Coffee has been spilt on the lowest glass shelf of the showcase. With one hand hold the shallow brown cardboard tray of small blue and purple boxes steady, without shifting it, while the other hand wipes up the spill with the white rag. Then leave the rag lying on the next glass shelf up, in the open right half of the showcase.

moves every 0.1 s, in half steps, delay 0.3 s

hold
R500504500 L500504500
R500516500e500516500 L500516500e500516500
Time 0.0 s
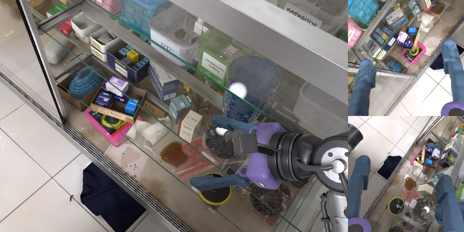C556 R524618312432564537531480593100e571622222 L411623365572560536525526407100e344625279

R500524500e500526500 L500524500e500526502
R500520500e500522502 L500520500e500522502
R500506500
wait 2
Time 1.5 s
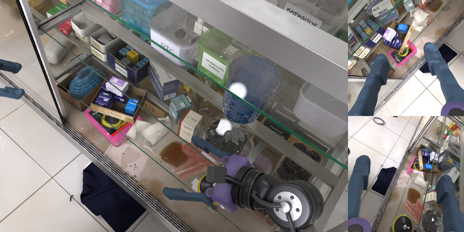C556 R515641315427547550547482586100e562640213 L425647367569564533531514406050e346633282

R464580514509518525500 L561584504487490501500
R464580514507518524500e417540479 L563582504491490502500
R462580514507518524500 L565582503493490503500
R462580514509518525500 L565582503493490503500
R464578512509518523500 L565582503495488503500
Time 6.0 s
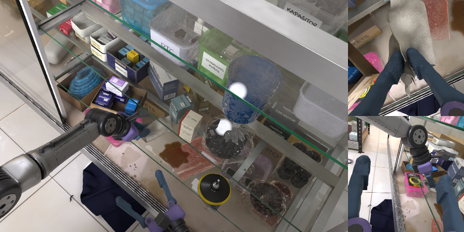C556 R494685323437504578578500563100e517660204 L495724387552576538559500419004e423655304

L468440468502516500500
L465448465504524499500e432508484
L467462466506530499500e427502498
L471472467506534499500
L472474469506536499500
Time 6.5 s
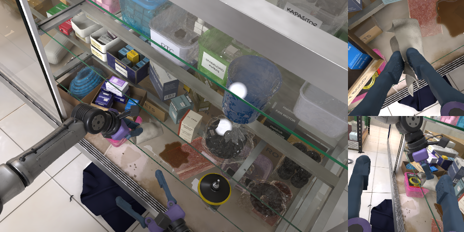C556 R494685323437504578578500563100e517660204 L489713381555576535552501415004e415658297

L472474471506536499500
L474476471506534499500
L476476472507534497500
L478474472507534495500
L481472475507534495500
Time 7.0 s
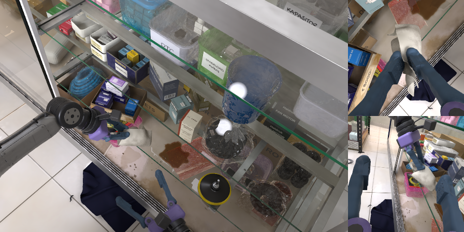C556 R494685323437504578578500563100e517660204 L481705372564574521523508403004e397657298

L485474476507534497500
L487474476507532495500
L488474479507532495500
L490472481507534495500
L492472480510534494500
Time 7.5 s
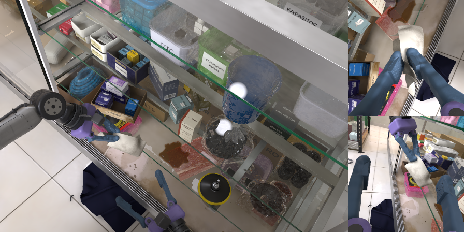C556 R494685323437504578578500563100e517660204 L476698364570571505492515401004e385654301

L494472480510532494500
L494472482508532494500
L496470483508532494500
L498470483510532494500
L498470483510532494500
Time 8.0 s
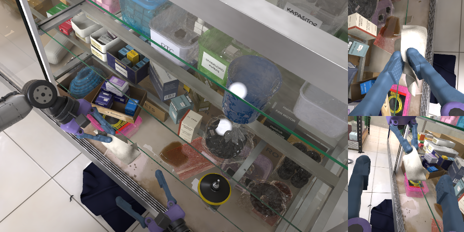C556 R494685323437504578578500563100e517660204 L473690359572568489463524410004e379650306

L496472483508532494500
L496472483508532494500
L495472485510532494500
L496472483510532494500
L496472483508532494500
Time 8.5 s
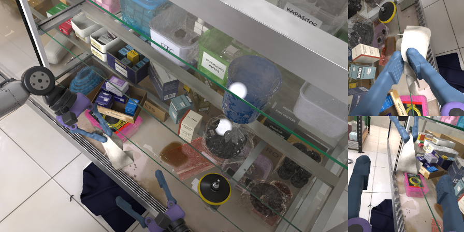C556 R494685323437504578578500563100e517660204 L472682354570565473440534428004e377647311

L495476487506528493500
L496482489505520495500
L499490494502512498500
hold
hold
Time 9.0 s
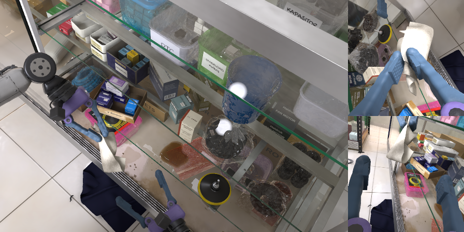C556 R494685323437504578578500563100e517660204 L471675350565564459425543450004e378644317

hold
hold
hold
hold
hold
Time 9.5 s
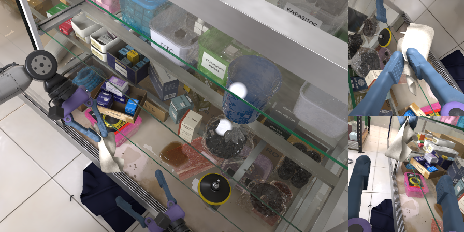C556 R494685323437504578578500563100e517660204 L471674349563564457423544453004e378643318

hold
hold
hold
hold
hold
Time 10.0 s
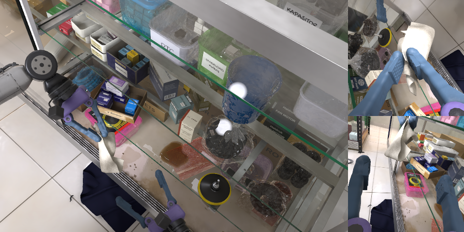C556 R494685323437504578578500563100e517660204 L471674349563564457423544453004e378643318

Re513500499
Re540496497
R500500500e558492497
Re561488502
Re556486505
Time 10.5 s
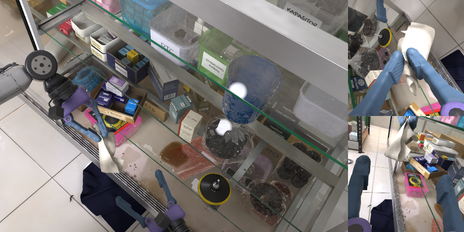C556 R494685323437503578578500563100e518660204 L471674349563564457423544453004e378643318

Re554484506
Re549484509
Re547482511
Re542482514
Re540482515
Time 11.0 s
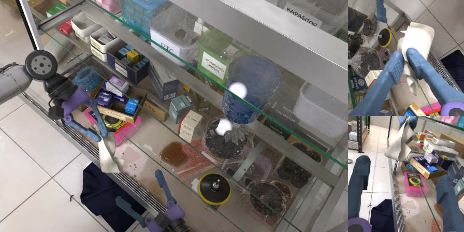C556 R494685323437504578578500563100e534657205 L471674349563564457423544453004e378643318

Re537480517
R498500502e529482517
R488502509e508492520
R475502521500502502500
R457500533502502502500
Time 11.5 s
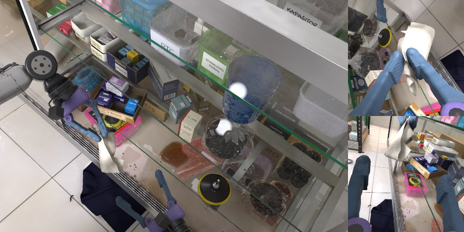C556 R494685323437503578578500563100e545652208 L471674349563564457423544453004e378643318

R447502541502502500500
R445502545502504500500
R447504543502504502500
R455504535502502502500
R467502525
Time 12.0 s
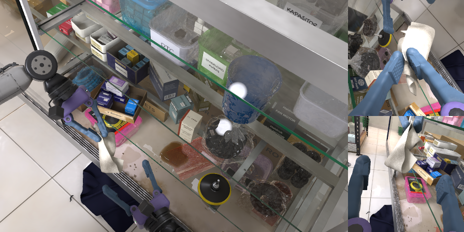C556 R485686330438502579579500562100e539652216 L471674349563564457423544453004e378643318

R483500512500502500500
R495500505
hold
hold
R500500500500500500460
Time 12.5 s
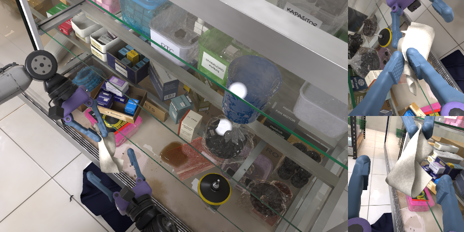C556 R475686338440500580580500560100e528653224 L471674349563564457423544453004e378643318

R500500500500500500460
R500500500500500500460
R500500500500500500460
R500500500500500500460
R500500500500500500460
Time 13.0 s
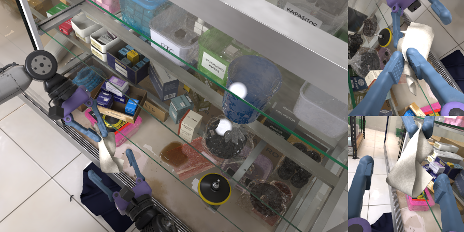C556 R475686338440500580580500560081e528653224 L471674349563564457423544453004e378643318

R500500500500500500460
R500500500500500500490
R500500500500500500492
R500500500500500500492
R500500500500500500490
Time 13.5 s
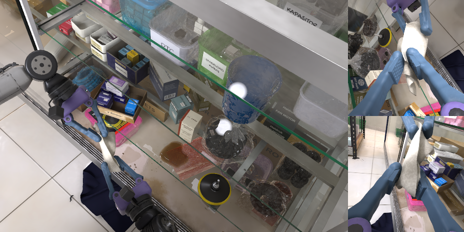C556 R475686338440500580580500560015e528653224 L471674349563564457423544453004e378643318

R500500500500500500490
R500500500500500500493
R500500500500500500493
hold
hold
